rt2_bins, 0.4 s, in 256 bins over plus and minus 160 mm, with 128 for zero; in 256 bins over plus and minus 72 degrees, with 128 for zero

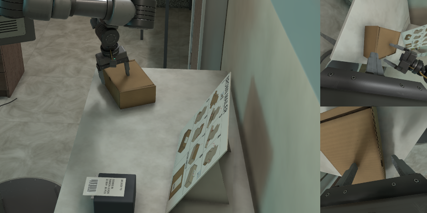R 442 -36 80, 18 14 -97, -98 1 -18, 92. L 489 157 140, 11 -71 -69, -14 -70 70, 0. Base. Camera -102 -1604 1010, 36 76 -54, 91 -41 3

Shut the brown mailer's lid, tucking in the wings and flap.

0 130 123 145 128 126 128 134 128 128 128 128 128 128 255 128 128 128
